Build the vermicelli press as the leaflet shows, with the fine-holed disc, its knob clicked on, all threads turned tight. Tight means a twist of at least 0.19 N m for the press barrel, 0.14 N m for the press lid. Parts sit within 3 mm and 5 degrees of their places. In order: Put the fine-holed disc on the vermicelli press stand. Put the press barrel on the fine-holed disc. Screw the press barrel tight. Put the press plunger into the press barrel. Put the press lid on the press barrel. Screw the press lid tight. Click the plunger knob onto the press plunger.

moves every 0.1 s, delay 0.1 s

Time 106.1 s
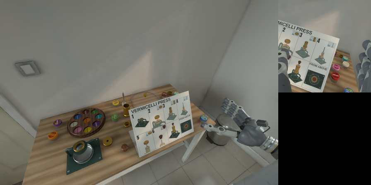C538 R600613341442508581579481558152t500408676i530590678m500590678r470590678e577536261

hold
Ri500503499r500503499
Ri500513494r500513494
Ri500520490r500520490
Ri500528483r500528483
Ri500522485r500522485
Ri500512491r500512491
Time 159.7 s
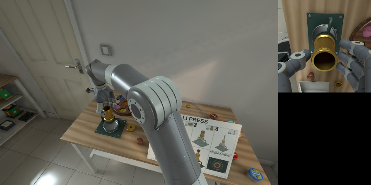C538 R452638373500600501516499599060t500458676i530540678m500541678r470539678e512550297

R499500500500449500500
R500500500500450500500
R501500500500450500500
R500500500499449500500
R499500499499449500500
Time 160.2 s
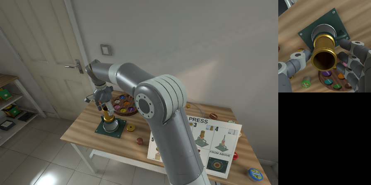C538 R452638373500600500420500560060t500458676i530540678m500541678r470539678e517550301

R500500499500450500500
R500499499500450500500
R500499500500450500500
R500500500500450500500
R501500499500449500500
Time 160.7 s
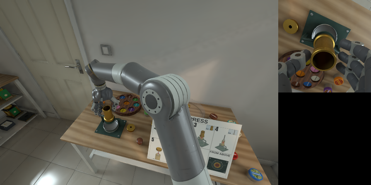C538 R452638373500600501403500477060t500458676i530540678m500541678r470539678e520551304

R501500499500449500500
R500500500499450500500
R500500500499452500500
R501500500500453500500
R501499499500452501500
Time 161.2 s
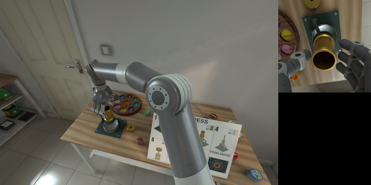C538 R452638373500600500463500407060t500458676i530540678m500541678r470539678e524552307

R500500500500452501500
R501500501500465500500
R500500500500481500500
R500500500500490500500
R500500499500492500500e504503505
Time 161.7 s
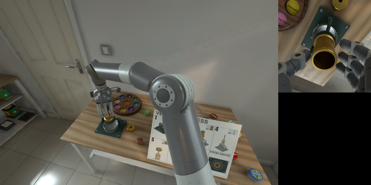C538 R452638373500600500526500403060t500458676i530540678m500541678r470539678e527553310

R500501499500492500500e511509514
R501501500500492499500e518515522
R500501500499491499500e522523530
R500499501500493501500e522524529
R501498501
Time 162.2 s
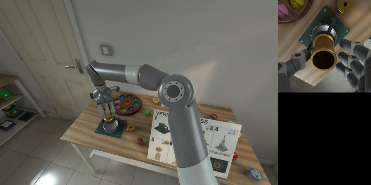C538 R452638373500600500542500409060t500458676i530540678m500541678r470539678e536562322

Re504505504
R499499499
hold
R500500500t500506500i500494500m500494500r500494500
Rt500512500i500488500m500488500r500488500
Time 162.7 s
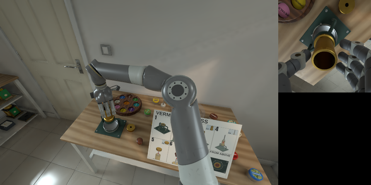C538 R452637373500600500542500409058t500458676i530539678m500540678r470539678e537563323

R500500500500501500500t500512500i500488500m500488500r500488500
R500500500500502500500t500504500i500499500m500498500r500499500
R500500499500504500500t500508498i500500499m500497499r500500499
R500501499500508500500t500519494i500495498m500491497r500495498
R501500499500514500500t500528490i500488497m500485496r500489497
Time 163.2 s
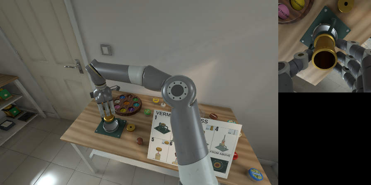C538 R452638373500600501536501407046t500465676i530530677m500534678r470529677e537563323

R501500498500525500500i500490497r500490497
R501500498499535500500t500528490i500490498m500480496r500490498
R500500497499543500500t500528490m500478495e493491491
R500500496500548499500
R500500496501549499500m500477494
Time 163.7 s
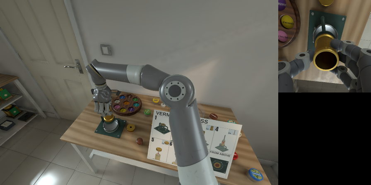C538 R452638374500600500477500403045t500468675i530520675m500536678r470518675e535561320

R499500496500549500500r500498499
R499500497500549500500
R498500497500549500500
R497500497501549500500e496496495
R497500498501550499500
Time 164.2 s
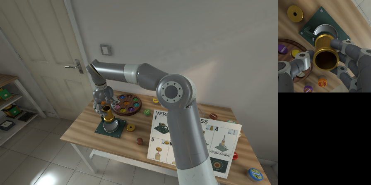C538 R452638374500600500408500461045t500468675i530520675m500536678r470518675e532558316

R497500498500550500500
R497500499500549500500
R497500499500549499500
R496500500500549499500
R497500500501549500500e494497496
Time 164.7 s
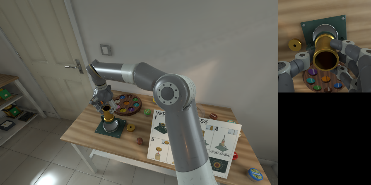C538 R452638373500600500420500560045t500467675i530520675m500535678r470518675e528555313

R497500501501549500500
R497500501500549500500
R498500502500549499500
R498500502500549499500
R499500502500550500500
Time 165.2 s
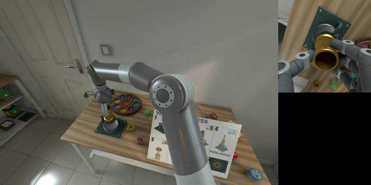C538 R452638373500600500501500600045t500468675i530520675m500535678r470518675e525553309

R499500502500550500500
R500500503500549500500e495499497
R501500502500545500500
R501500502500533500500
R501500502500522500500
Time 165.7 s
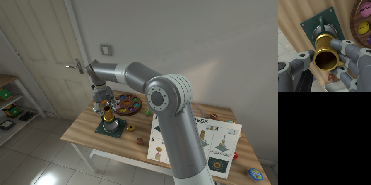C538 R452638373500600500575500567045t500468675i530520675m500536678r470519675e523552306

R502500502500518500500
R502500502500517500500
R502500502500517500500
R503500502500518500500
R503500502500518500500
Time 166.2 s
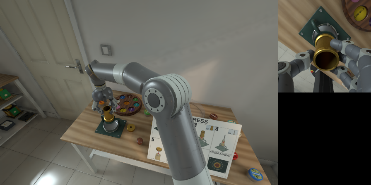C538 R452638373500600501592500539045t500468675i530520676m500536678r470519675e521551305

R503500501500517500500
R503500501500517500500
R503500501500517500500
R503500501500518500500
R503500501500520500500
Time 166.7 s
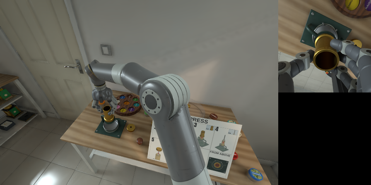C538 R452638373500600501599500511045t500468675i530520676m500536678r470519675e520551304

R504500500500532500500
R504500500500544500500e498498496
R503500499500543500500e498499497
R503500499500535500500
R503500498500520500500
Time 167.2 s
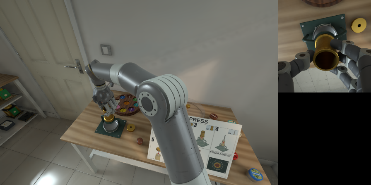C538 R451638373500600501585500448045t500468675i530520676m500536678r470519675e518550302

hold
hold
R503500498500506500500
R503500498500511500500
R503500498500513500500
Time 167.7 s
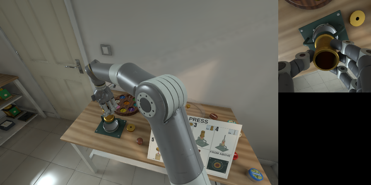C538 R452638373500600501575500433045t500468675i530520676m500536678r470519675e517550301

R503500498500513500500
R503500497500513500500
R503500497500513500500
R503500497499513500500
R502500497499513500500
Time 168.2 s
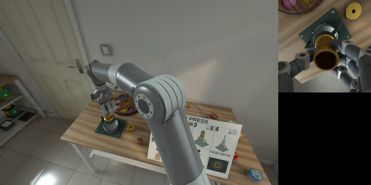C538 R452638373500600500558500418045t500468675i530519675m500536678r470518675e516550300

R502500497500513500500
R502500497500513500500
R502500496500514500500
R502501496500514500500e491497490
R500499499500497500500t500526491i500500499m500476494r500496499e500501501
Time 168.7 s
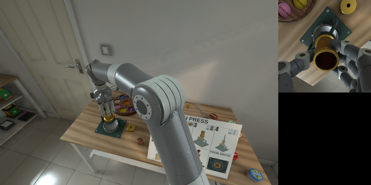C538 R452638374500600501542501409045t500468675i530517675m500536678r470519675e515550299

R500499499
hold
hold
hold
R501500500500500500500
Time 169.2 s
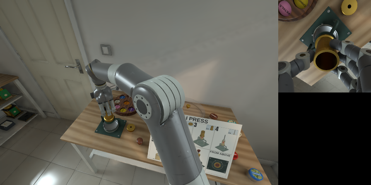C538 R452638374500600500547500412045t500468675i530518675m500536678r470519675e515550300

hold
hold
hold
R500500500500500500500
hold
hold
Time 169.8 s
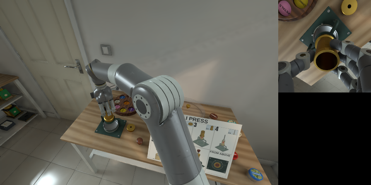C538 R452638374500600500547500412045t500469675i530519675m500537678r470520675e515551301

Rm500474492r500495498
Rt500521493m500478494
R501500499501501500500t500509498i500499500m500490499r500498500
R501499498501502500500t500499500i500501500m500500501r500501500
Rt500498500i500502500m500502500r500502500
R500498499t500498500i500504500m500503500r500503500
R500488499t500497499i500505500m500504499r500505500
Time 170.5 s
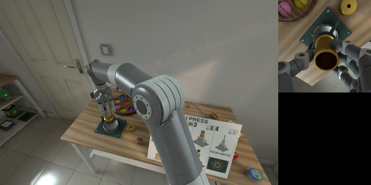C538 R452638374500600501546500411050t500466676i530520675m500539679r470521675e515550300

R501475500t500491500i500517502m500508500r500517502
R509468503505498503500t500490500i500517502m500504500r500516502
R519468506512495506500t500494500i500514502m500500499r500513502
R528476508517493508500m500496499r500506501
R532487509520492509500i500503501m500497500r500503501
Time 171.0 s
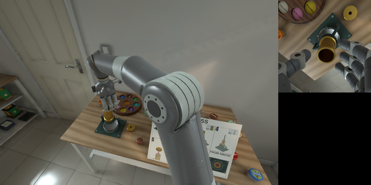C538 R459623377492598516551518416062t500457676i530539677m500543678r470539678e525541289

R534496511522491508500
R540499513523490505500
R545500515523489503500r500501500
R550502519521489499500
R556504521519489495500
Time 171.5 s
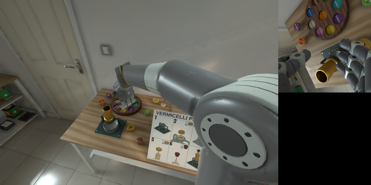C538 R482622386478583552563553443061t500457675i530540678m500541678r470540678e540532268

R558505523515489490500
R558505524510489486500
R556506524506490483500
R557508524505491482500
R557508524503491482500
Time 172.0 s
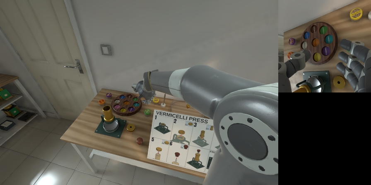C538 R514625399486577563585542468061t500457675i530540678m500541678r470541678e544532268

R557509524501491482500
R556510524500490482500
R555511523498490482500
R553512522498491484500
R550513521499491486500
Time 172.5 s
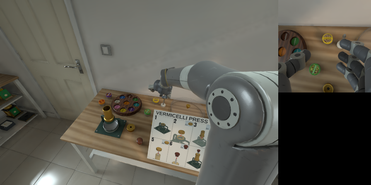C538 R542630411500579561598513484061t500457675i530540678m500541678r470541678e546534278

R538513516500493490500
R524512510501495495500
R511507504
R504502501501500499500
hold
